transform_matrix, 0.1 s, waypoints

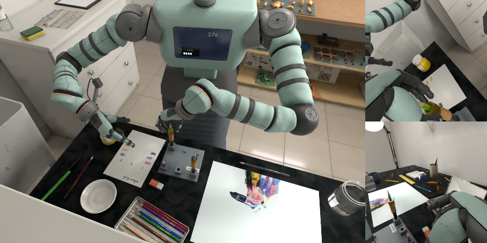R 415 -193 923, -30 71 -64, 92 39 0, 61, tips 13 -11 103, 13 89 104, 5 36 62. L 348 -79 872, 0 1 -100, 4 100 1, 25, tips 13 -20 104, 20 -58 105, 5 -58 105. Base. Camera 815 15 1457, -65 -8 -75, -12 99 0
right matrix: -0.249 0.921 -0.300 0.415 0.591 0.390 0.706 -0.193 0.768 -0.002 -0.641 0.923; gripper: 0.061; thumb: 0.013 -0.011 0.103; index: 0.013 0.089 0.104; middle: 0.005 0.036 0.062
left matrix: -0.999 0.041 0.000 0.348 0.041 0.999 0.007 -0.079 0.000 0.007 -1.000 0.872; gripper: 0.025; thumb: 0.013 -0.020 0.104; index: 0.020 -0.058 0.105; middle: 0.005 -0.058 0.105
base: 0.000 0.000 0.000

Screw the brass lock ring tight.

right matrix: -0.248 0.921 -0.301 0.415 0.591 0.390 0.706 -0.193 0.767 -0.002 -0.641 0.923; middle: 0.005 0.037 0.061
left matrix: -0.909 -0.416 -0.002 0.347 -0.416 0.909 0.004 -0.080 0.000 0.005 -1.000 0.873; gripper: 0.024; middle: 0.005 -0.057 0.105
base: -0.001 0.000 0.000
